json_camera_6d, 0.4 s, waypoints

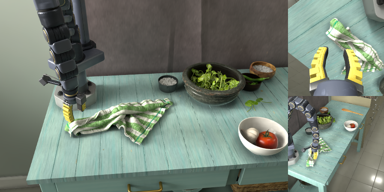R -218 50 887, -4 68 73, 50 -62 61, 36. Camera 669, 0 -81 -58
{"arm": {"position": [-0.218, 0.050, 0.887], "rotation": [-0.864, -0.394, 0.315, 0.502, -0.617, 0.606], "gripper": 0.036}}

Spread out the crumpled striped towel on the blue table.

{"arm": {"position": [-0.216, 0.055, 0.900], "rotation": [-0.964, -0.232, 0.128, 0.258, -0.717, 0.647], "gripper": 0.045}}
